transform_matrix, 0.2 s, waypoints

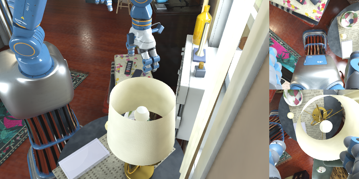R 342 -546 641, 0 0 -100, 5 -100 0, 94, tips 0 -59 116, 15 58 118, -15 57 118. L 448 -6 667, 0 0 -100, 0 -100 0, 115, tips 0 72 116, 15 -71 117, -15 -71 117. Camera 20 -1048 1001, 39 66 -64, 86 -51 1
right matrix: 0.999 0.046 -0.003 0.342 0.046 -0.999 0.004 -0.546 -0.002 -0.004 -1.000 0.641; gripper: 0.094; thumb: 0.000 -0.059 0.116; index: 0.015 0.058 0.118; middle: -0.015 0.057 0.118
left matrix: 1.000 0.000 0.000 0.448 0.000 -1.000 0.000 -0.006 0.000 0.000 -1.000 0.667; gripper: 0.115; thumb: 0.000 0.072 0.116; index: 0.015 -0.071 0.117; middle: -0.015 -0.071 0.117

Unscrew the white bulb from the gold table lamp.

right matrix: 0.914 -0.405 -0.001 0.338 -0.405 -0.914 0.005 -0.558 -0.003 -0.004 -1.000 0.622; index: 0.015 0.057 0.117; middle: -0.015 0.057 0.117
